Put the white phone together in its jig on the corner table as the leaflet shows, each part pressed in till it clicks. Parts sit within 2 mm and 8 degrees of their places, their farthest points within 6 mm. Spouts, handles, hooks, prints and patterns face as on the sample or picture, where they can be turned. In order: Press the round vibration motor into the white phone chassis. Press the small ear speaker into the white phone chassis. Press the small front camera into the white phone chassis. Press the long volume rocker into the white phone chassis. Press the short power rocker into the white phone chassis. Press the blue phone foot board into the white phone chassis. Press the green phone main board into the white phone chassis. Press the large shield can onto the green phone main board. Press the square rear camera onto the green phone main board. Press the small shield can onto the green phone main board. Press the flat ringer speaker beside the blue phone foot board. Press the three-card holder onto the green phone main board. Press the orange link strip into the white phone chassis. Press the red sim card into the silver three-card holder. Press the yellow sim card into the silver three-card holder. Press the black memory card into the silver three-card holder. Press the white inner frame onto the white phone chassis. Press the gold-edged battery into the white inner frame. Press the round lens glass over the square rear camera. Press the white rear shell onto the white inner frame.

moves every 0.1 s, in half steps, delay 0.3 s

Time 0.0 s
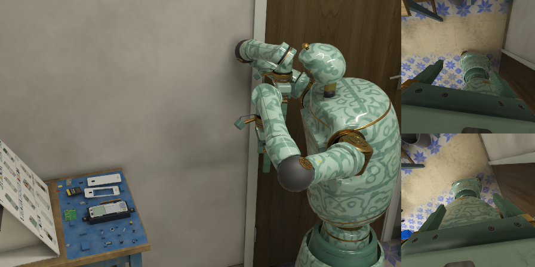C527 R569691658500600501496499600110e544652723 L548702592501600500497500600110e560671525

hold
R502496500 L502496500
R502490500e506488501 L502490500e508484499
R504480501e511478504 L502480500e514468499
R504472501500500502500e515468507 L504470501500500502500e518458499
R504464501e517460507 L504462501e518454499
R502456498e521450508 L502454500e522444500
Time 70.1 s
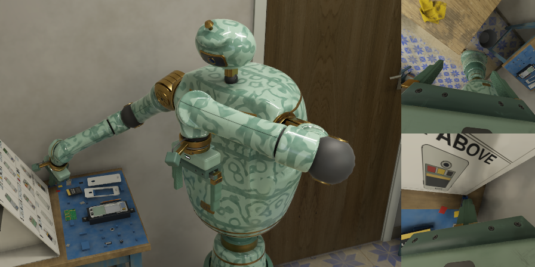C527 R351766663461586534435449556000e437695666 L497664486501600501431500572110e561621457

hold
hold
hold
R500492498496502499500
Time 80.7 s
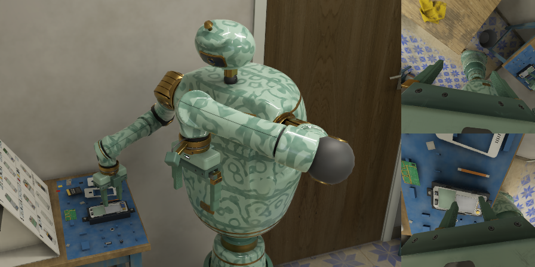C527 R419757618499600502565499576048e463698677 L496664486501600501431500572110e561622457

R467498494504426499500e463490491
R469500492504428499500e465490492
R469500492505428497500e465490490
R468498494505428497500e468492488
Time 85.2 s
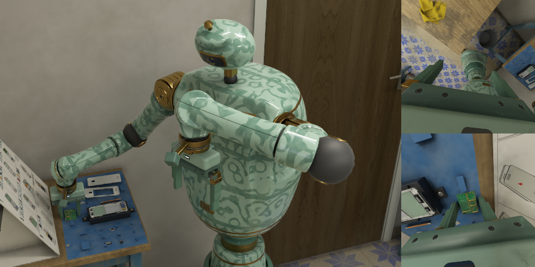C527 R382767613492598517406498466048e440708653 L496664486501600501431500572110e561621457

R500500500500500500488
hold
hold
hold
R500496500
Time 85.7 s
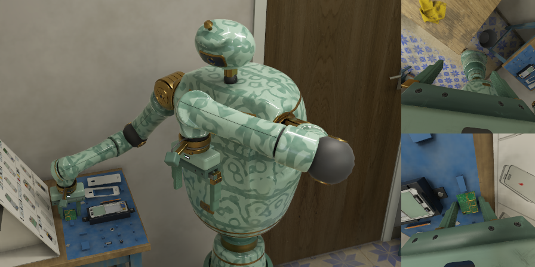C527 R382768613492598517406498466038e440708653 L496664486501600501431500572110e561621457

R504476501
R510454500498500500500
R533440500494500497500e507484532
R559440498489500494500
R582460496485500491500
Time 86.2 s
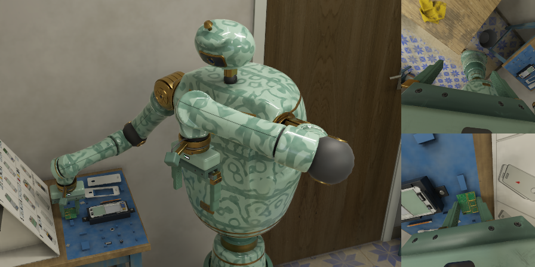C527 R382764613492598516406498466038e439707654 L496664486501600501431500572110e561622457

R592482496483500491500
R586502495485500491500e557504533
R570514496489500494500e554512518
R545520498493500495500e539514507
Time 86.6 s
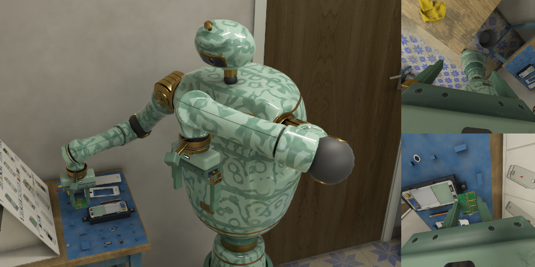C527 R395755612495600508406498466038e443703663 L496664486501600501431500572110e561622457

R524520500e524512500
R508512499
hold
hold
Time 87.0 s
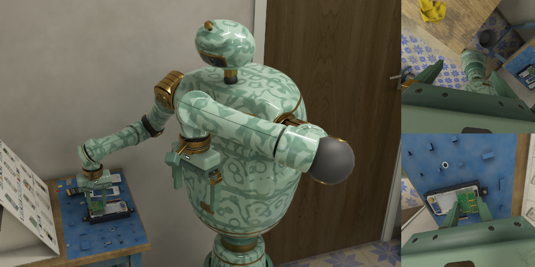C527 R408757611499600500406499466038e454705667 L497664486501600501431500572110e561622457

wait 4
R502506502
R502510502
R500512502
R500508500
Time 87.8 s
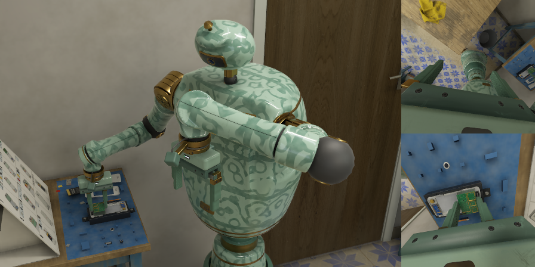C527 R408759611500600500406500465038e455706667 L496664486501600501431500572110e561622457

R500506500
R500502500498500500505
hold
hold
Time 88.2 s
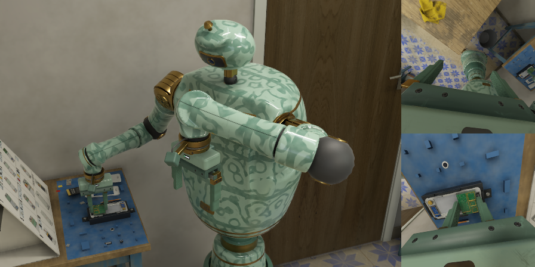C527 R408761611500600500406500465038e456707667 L496664486501600501431500572110e561622457

hold
R500500500
R500492500
R500484500
hold
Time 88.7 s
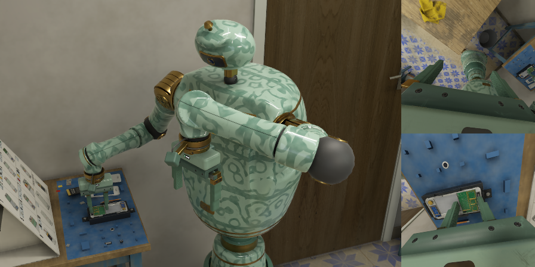C527 R408761611500600500406500466043e456707667 L497664486501600501431500572110e561622457

R500496502
hold
R500500500500500500465
hold
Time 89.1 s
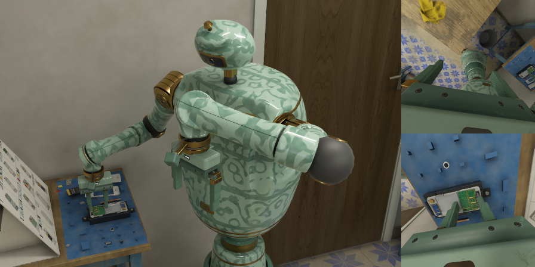C527 R408759611500600500406500466043e456706667 L496664486501600501431500572110e561622457

hold
hold
R500506500
R500518500
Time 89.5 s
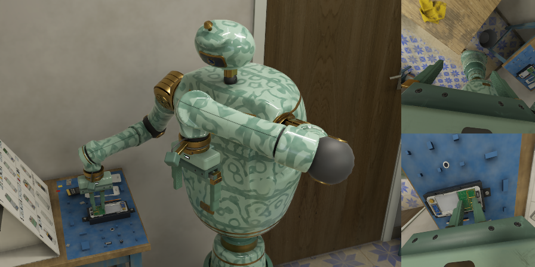C527 R408759611500600500406500466007e456706667 L496664486501600501431500572110e561622457

R500528500
R500530502e517516487
R502534502
R502534502
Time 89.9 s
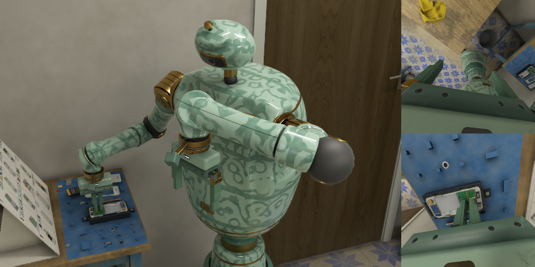C527 R408761611500600500406500465007e456706667 L496664486501600501431500572110e561622457

R502526502
R502510502
R502504502
hold
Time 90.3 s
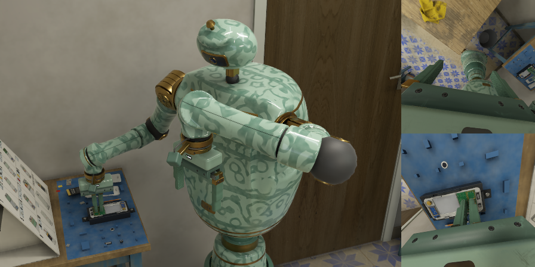C527 R408761611498600499406498465006e457707666 L497664486501600501431500572110e561621457

hold
hold
R500504500
R497496504500504500500
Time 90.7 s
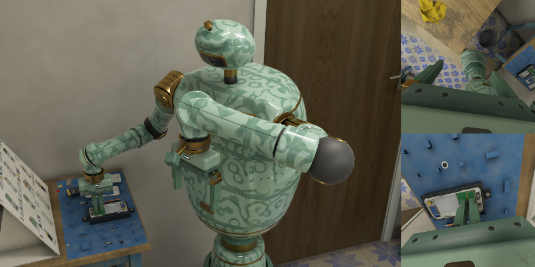C527 R408761611500600499406499465007e457707666 L496664486501600501431500572110e561622457

R492484509500512500500
R478478520500528500515
R465484534500552500500e493494505
R456492543502568500500e496498499
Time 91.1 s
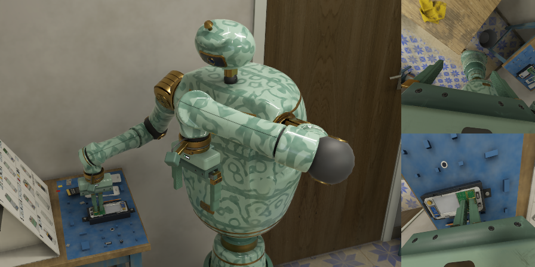C527 R408760612500600499406499467007e457707667 L496664486501600501431500572110e561622457

R456498543500574500500e494500497
R456498541500574500500e492500497
R458500539500574500500e491502494
R458502539502572500500e489500494
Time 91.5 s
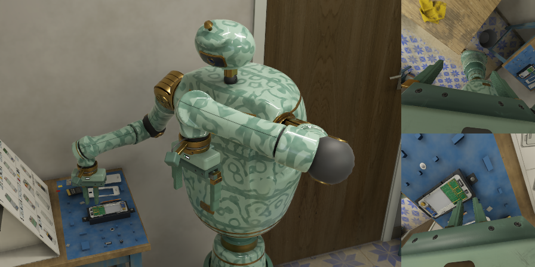C527 R400758619500600500400500505022e455705668 L496664486501600501431500572110e561622457

R458508541502570500500e489502492
R463512534502560500500
R476516522500542502500
R488514512500522502500
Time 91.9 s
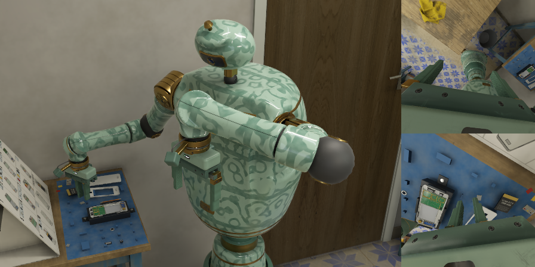C527 R391758627500600500417500556022e453705667 L496664486501600501431500572110e561621457

hold
R500500502
R500500500500500500500
R500500500
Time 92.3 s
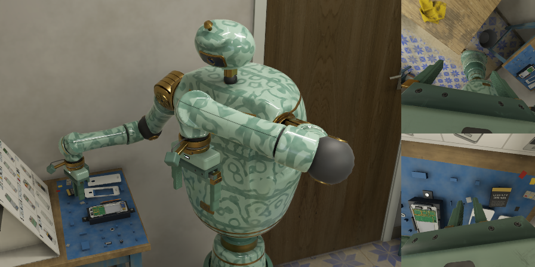C527 R386761632499600500435500576022e452706665 L496664486501600501431500572110e561622457

hold
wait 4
R502516500500502500500
R504532501
R504534503500502500500
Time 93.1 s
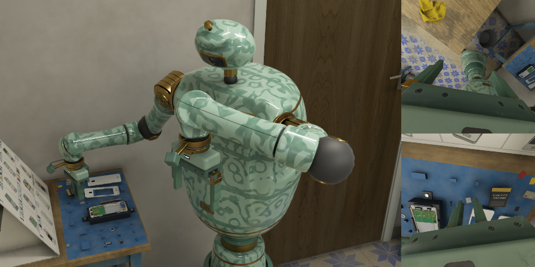C527 R386761632499600500435500576022e452706665 L496664486501600501431500572110e561622457

R502526502
R500516500
R500510500
hold
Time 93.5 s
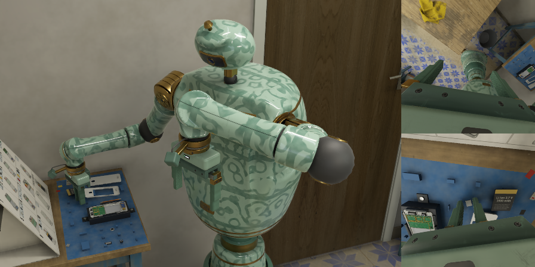C527 R387767632500600500436500577022e453708663 L496664486501600501431500572110e561622457

R502502500500500500488
hold
hold
hold
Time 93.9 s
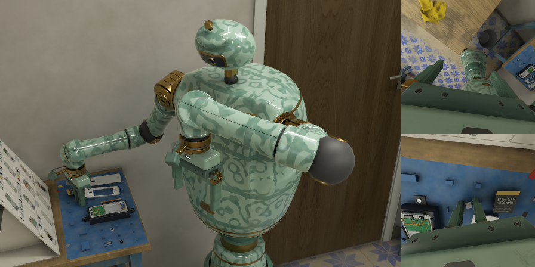C527 R386768632499600500436500577022e453709662 L497664486501600501431500572110e561622457

R502498500
R505478495500494500497e499496504
R511454486500484500500e498488512
R524448470500460500500e497484518
R537456454500436500500e495484517
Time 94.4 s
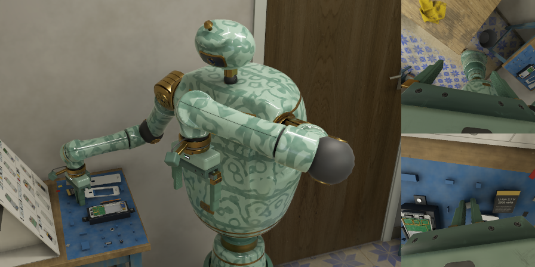C527 R387768632499600500436500577012e453709663 L496664486501600501431500572110e561622457

R542472447500424498500e496490511
R544482445500422498500e495494503
R542490445500422500500e496498499
R545492443500424500500e494500497
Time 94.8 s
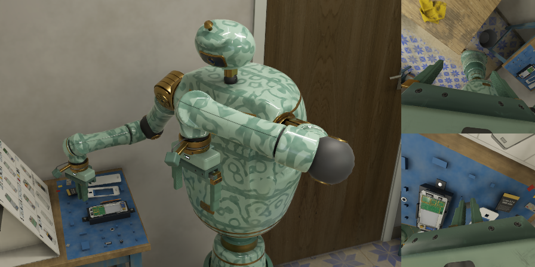C527 R393758624499600500414499551012e453706666 L496664486501600501431500572110e561622457

R545498443498428498500e493504493
R542502447498434498500e494508489
R531508461500450500500e498510487
R519512475500470500500
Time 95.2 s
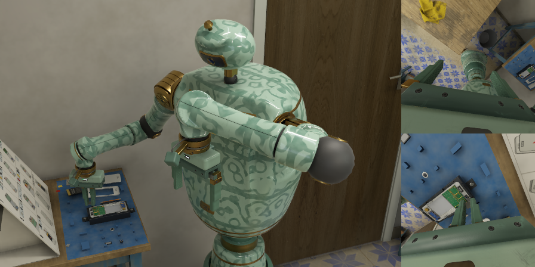C527 R402756613499600501400499497012e452705666 L496664486501600501431500572110e561622457

R508510489498488500500
hold
R502500502500500500500
hold
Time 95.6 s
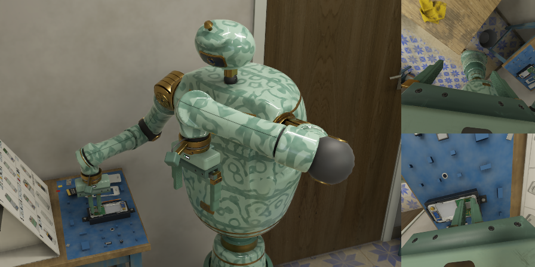C527 R407758605499600500406499466012e452707664 L496664486501600501431500572110e561622457

R500500500
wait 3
R500504500500502500500
R500508500500506500500
R500510500
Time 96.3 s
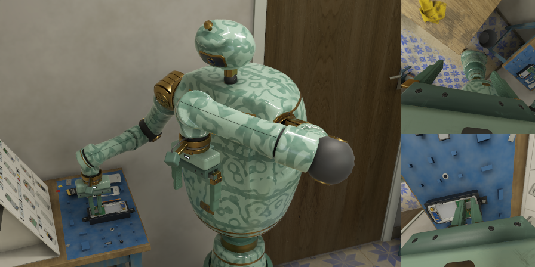C527 R408759605499600500406499466012e452707663 L496664486501600501431500572110e561622457

R500508500
R500506500
R500502500500500500505
hold
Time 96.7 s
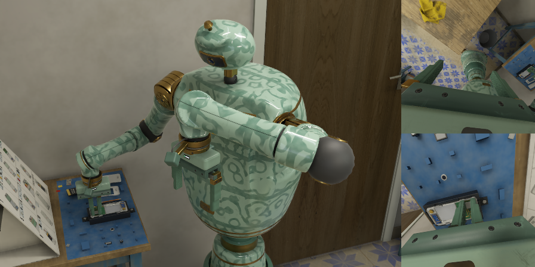C527 R407760605499600500405500468012e453708663 L496664486501600501431500572110e561622457

R500500500
R500492500
R500486500
hold
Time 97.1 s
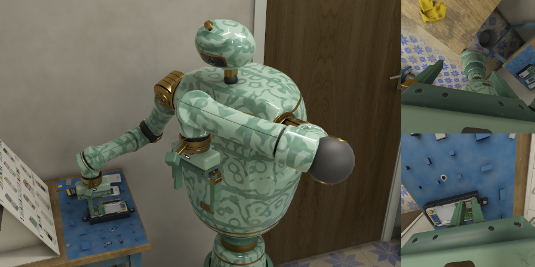C527 R408761605500600500405500468017e453708663 L497664486501600501431500572110e561622457

hold
hold
R500500502500500500483
hold
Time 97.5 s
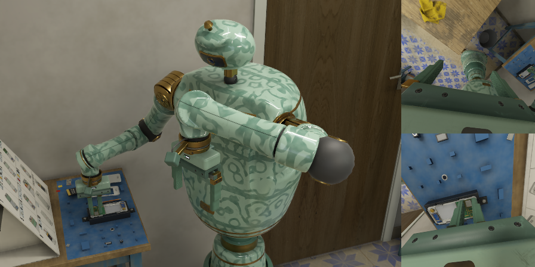C527 R407759605499600500405500468017e452708663 L496664486501600501431500572110e561622457

hold
hold
R500504500
R500514500
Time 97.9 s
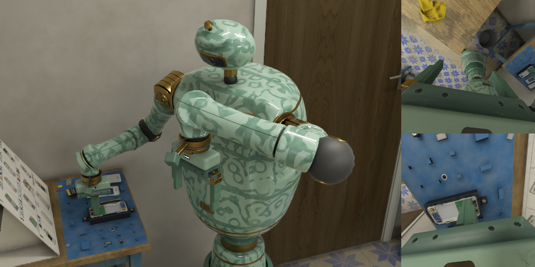C527 R407759605499600500405500468000e452708663 L496664486501600501431500572110e561622457

R502524500e514514488
R502528500e517516487
R502532500
hold
R502524500
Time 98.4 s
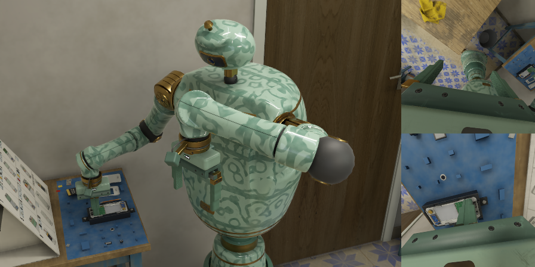C527 R407761605499600500405499468000e453708663 L497664486501600501431500572110e561621457

R502510500
R502504500
hold
R502504498
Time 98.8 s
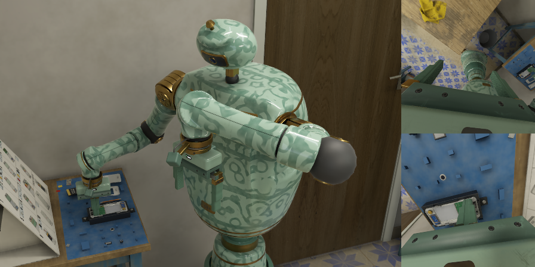C527 R407761605498600501405499468000e453709662 L497664486501600501431500572110e561622457

hold
hold
R508486491
R518472481498500500519
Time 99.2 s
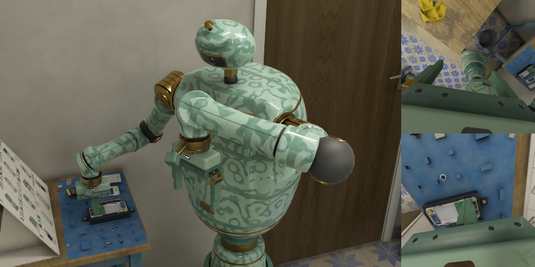C527 R407761605499600501405499468000e453709662 L497664486501600501431500572110e561622457

R534468459498498500500e487500492
R551478440e486512477
R561490430500498500500e488520465
R564496428500498500500e491524458
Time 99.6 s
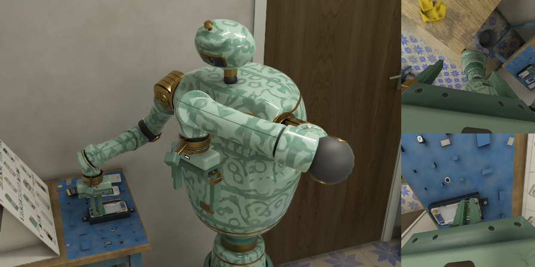C527 R410757603499600500405499468019e452708663 L496664486501600501431500572110e561621457

R562500428e495528450
R561502432500498498500e499530447
R551506442
R541510454498498500500
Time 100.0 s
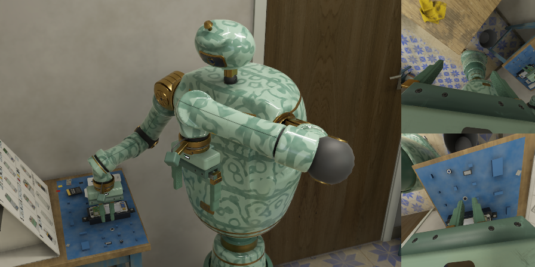C527 R422755588499600500406499467019e449711657 L496664486501600501431500572110e561621457

R528514470498498500500
R515514484
R505510493
R502504498
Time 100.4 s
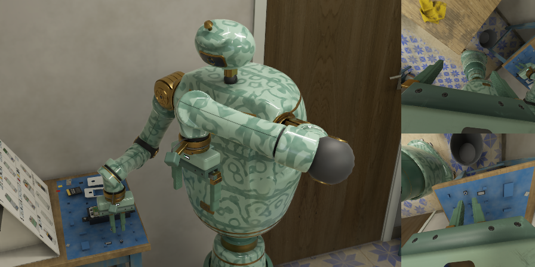C527 R432757577499600500406499466019e450717647 L496664486501600501431500572110e561621457

hold
hold
hold
hold
hold
